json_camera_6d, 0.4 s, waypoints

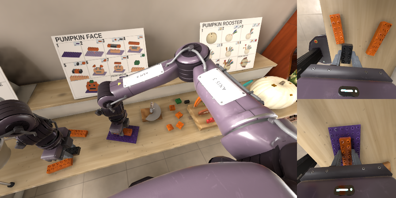R -137 167 614, 0 65 76, 14 -76 64, 30. L -342 230 510, 0 65 76, -13 -76 64, 30. Base. Camera 608, 0 -65 -76
{"right": {"position": [-0.137, 0.167, 0.614], "rotation": [-0.990, -0.107, 0.087, 0.138, -0.756, 0.640], "gripper": 0.030}, "left": {"position": [-0.342, 0.230, 0.510], "rotation": [-0.991, 0.102, -0.082, -0.131, -0.756, 0.642], "gripper": 0.030}, "base": [0.000, 0.000, 0.000]}

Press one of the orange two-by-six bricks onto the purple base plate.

{"right": {"position": [-0.137, 0.170, 0.618], "rotation": [-0.990, -0.108, 0.086, 0.138, -0.755, 0.641], "gripper": 0.001}, "left": {"position": [-0.341, 0.229, 0.510], "rotation": [-0.991, 0.101, -0.083, -0.131, -0.756, 0.642], "gripper": 0.000}, "base": [0.000, 0.000, 0.000]}
